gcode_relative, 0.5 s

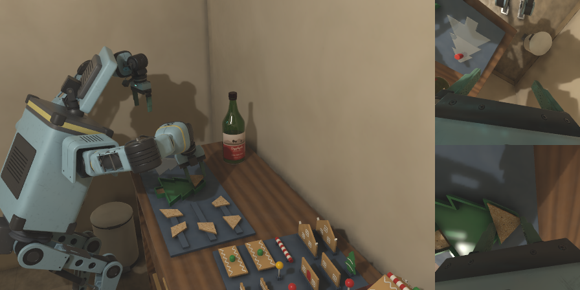R 437 -413 59, 20 -8 -98, 92 -34 21, 53. L 467 20 245, 0 0 -100, 0 100 0, 110. Base. Camera -364 -1526 855, 57 69 -43, 76 -65 -3

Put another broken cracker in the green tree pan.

T1 G91 G1 X-2.0 Y-3.5 Z-11.4 A0.5 B0.0 C0.0 S51.0
